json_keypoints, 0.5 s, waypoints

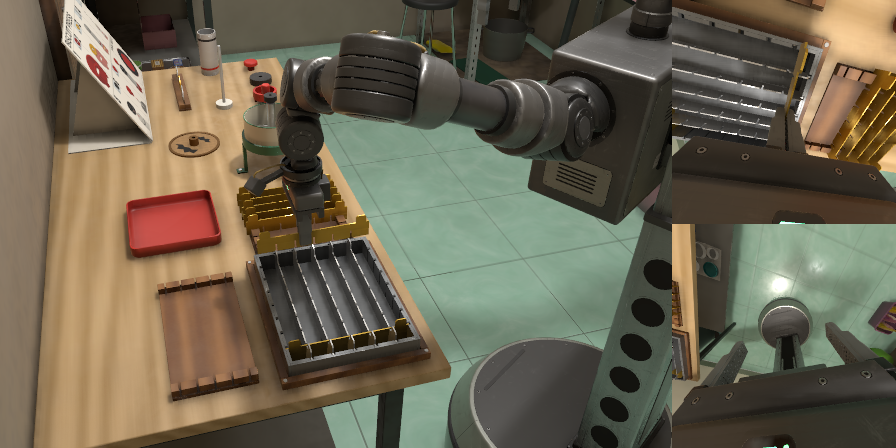R 380 -72 333, 0 0 -100, 0 -100 0, 110. L 364 521 84, -1 -2 -100, 86 -52 0, 1. Camera -356 1223 826, 55 -60 -58, -73 -68 0
{"right": {"points": [380.2, -71.7, 452.8, 380.0, -6.7, 332.8, 380.1, -136.7, 332.8]}, "left": {"points": [364.4, 523.0, 203.7, 372.7, 515.2, 83.8, 354.5, 526.2, 83.7]}}

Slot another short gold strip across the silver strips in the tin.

{"right": {"points": [379.8, -72.4, 452.9, 379.8, -7.4, 332.8, 379.8, -137.4, 332.9]}, "left": {"points": [224.9, 609.9, 194.4, 231.0, 599.5, 74.6, 213.6, 609.9, 74.5]}}
